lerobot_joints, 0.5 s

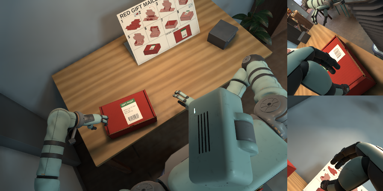R joints 59 48 -107 140 74 125 -124, 372 -82 916, 83 24 -50, 48 14 86, 35, tips 12 15 104, 18 63 105, 4 63 105. L joints 56 78 -44 101 146 -89 -41, 449 272 941, 0 1 -100, 13 99 1, 33, tips 13 -16 104, 18 -62 105, 4 -62 105. Torso joints 218. Base. Camera 62 167 1811, 41 -13 -90, -53 -84 -12
{"right_j1.pos": 59.0, "right_j2.pos": 48.4, "right_j3.pos": -106.6, "right_j4.pos": 140.4, "right_j5.pos": 74.3, "right_j6.pos": 124.6, "right_j7.pos": -123.8, "right_grip.pos": 44, "right_thumb_x.pos": 12.4, "right_thumb_y.pos": 15.3, "right_thumb_z.pos": 104.3, "right_index_x.pos": 17.7, "right_index_y.pos": 63.3, "right_index_z.pos": 105.1, "right_middle_x.pos": 3.6, "right_middle_y.pos": 63.4, "right_middle_z.pos": 104.9, "left_j1.pos": 56.2, "left_j2.pos": 78.5, "left_j3.pos": -44.3, "left_j4.pos": 101.1, "left_j5.pos": 146.3, "left_j6.pos": -89.2, "left_j7.pos": -41.0, "left_grip.pos": 41, "left_thumb_x.pos": 12.6, "left_thumb_y.pos": -16.2, "left_thumb_z.pos": 104.3, "left_index_x.pos": 18.3, "left_index_y.pos": -62.0, "left_index_z.pos": 105.3, "left_middle_x.pos": 3.5, "left_middle_y.pos": -62.2, "left_middle_z.pos": 105.2, "t1.pos": 217.6, "forward.pos": 0.0, "left.pos": 0.0, "turn_left.pos": 0.0}

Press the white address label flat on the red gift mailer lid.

{"right_j1.pos": 58.9, "right_j2.pos": 48.4, "right_j3.pos": -106.6, "right_j4.pos": 140.4, "right_j5.pos": 74.2, "right_j6.pos": 124.7, "right_j7.pos": -123.9, "right_grip.pos": 44, "right_thumb_x.pos": 12.5, "right_thumb_y.pos": 15.0, "right_thumb_z.pos": 104.3, "right_index_x.pos": 17.7, "right_index_y.pos": 63.4, "right_index_z.pos": 105.1, "right_middle_x.pos": 3.6, "right_middle_y.pos": 63.5, "right_middle_z.pos": 104.9, "left_j1.pos": 63.7, "left_j2.pos": 61.4, "left_j3.pos": -50.2, "left_j4.pos": 96.1, "left_j5.pos": 133.6, "left_j6.pos": -85.2, "left_j7.pos": -32.0, "left_grip.pos": 41, "left_thumb_x.pos": 12.7, "left_thumb_y.pos": -16.3, "left_thumb_z.pos": 104.0, "left_index_x.pos": 18.3, "left_index_y.pos": -61.8, "left_index_z.pos": 105.3, "left_middle_x.pos": 3.8, "left_middle_y.pos": -62.6, "left_middle_z.pos": 104.9, "t1.pos": 217.6, "forward.pos": 0.0, "left.pos": 0.1, "turn_left.pos": 0.0}
